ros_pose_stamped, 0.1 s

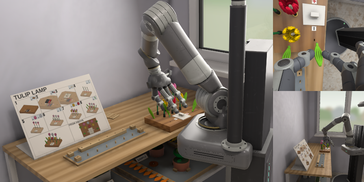R 354 -190 922, -25 -6 -97, -91 36 21, 16, tips 0 -21 176, 30 100 175, 0 18 177, -30 98 175. Base. Camera -342 1381 1608, 45 -83 -33, -89 -46 -6
pose: {position: {x: 0.3537, y: -0.1900, z: 0.9224}, orientation: {x: 0.564, y: -0.816, z: -0.044, w: 0.120}}
gripper: {position: 0.0162}
thumb: {thumb_x: 0.0000, thumb_y: -0.0212, thumb_z: 0.1757}
index: {index_x: 0.0303, index_y: 0.0997, index_z: 0.1748}
middle: {middle_x: 0.0000, middle_y: 0.0182, middle_z: 0.1774}
ring: {ring_x: -0.0303, ring_y: 0.0979, ring_z: 0.1754}
base: {forward: 0.0000, left: 0.0000, turn_left: 0.000}

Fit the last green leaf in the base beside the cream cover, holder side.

pose: {position: {x: 0.3508, y: -0.1956, z: 0.9133}, orientation: {x: 0.560, y: -0.818, z: -0.044, w: 0.120}}
gripper: {position: 0.0015}
thumb: {thumb_x: 0.0000, thumb_y: -0.0150, thumb_z: 0.1732}
index: {index_x: 0.0303, index_y: 0.0994, index_z: 0.1749}
middle: {middle_x: 0.0000, middle_y: 0.0076, middle_z: 0.1736}
ring: {ring_x: -0.0303, ring_y: 0.0975, ring_z: 0.1756}
base: {forward: -0.0001, left: 0.0000, turn_left: 0.000}
